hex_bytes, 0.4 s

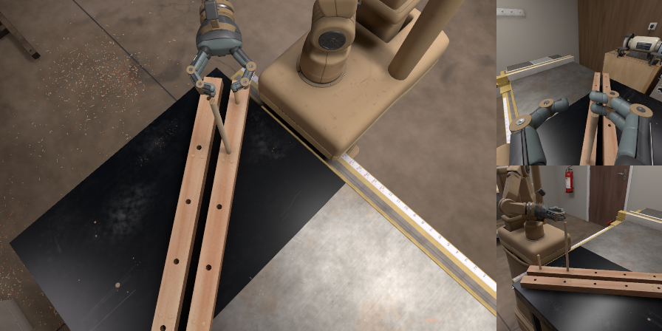R -64 487 281, 8 18 -98, -100 -2 -9, 25, tips 0 -20 108, 10 19 109, -10 20 111. Camera 815, -5 95 30, 100 5 0

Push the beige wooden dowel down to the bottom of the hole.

8E87FA550800800800A8B8007BC80280083980180082D7F4
